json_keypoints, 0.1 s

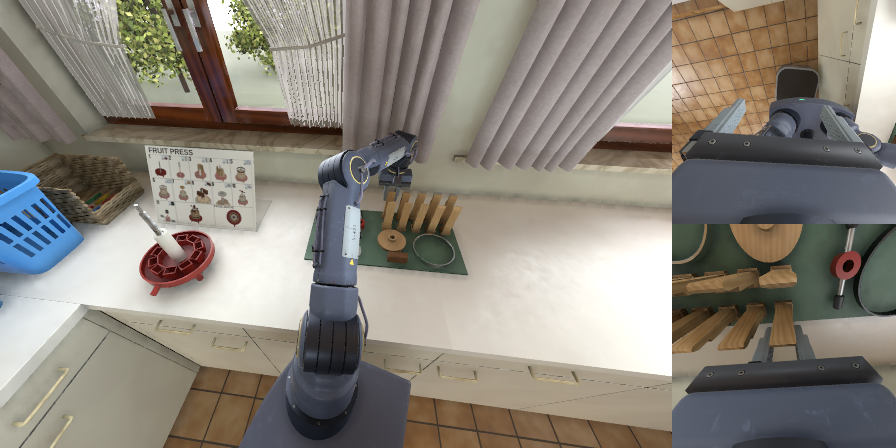R 48 -782 110, 1 -4 -100, 96 26 0, 27. L 335 173 410, 0 0 -100, 0 -100 0, 110. Base. Head -69 46. Camera 0 -75 664, 25 -65 -72, -93 -36 0
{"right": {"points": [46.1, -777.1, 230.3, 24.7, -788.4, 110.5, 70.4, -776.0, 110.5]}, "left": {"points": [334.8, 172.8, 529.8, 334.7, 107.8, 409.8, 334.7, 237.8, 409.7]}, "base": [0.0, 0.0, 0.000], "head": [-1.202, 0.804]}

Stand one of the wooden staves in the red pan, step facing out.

{"right": {"points": [49.8, -783.4, 253.6, 40.2, -785.5, 133.6, 59.5, -780.2, 133.6]}, "left": {"points": [334.9, 170.4, 530.1, 334.8, 105.5, 410.1, 334.8, 235.5, 410.1]}, "head": [-1.200, 0.803]}
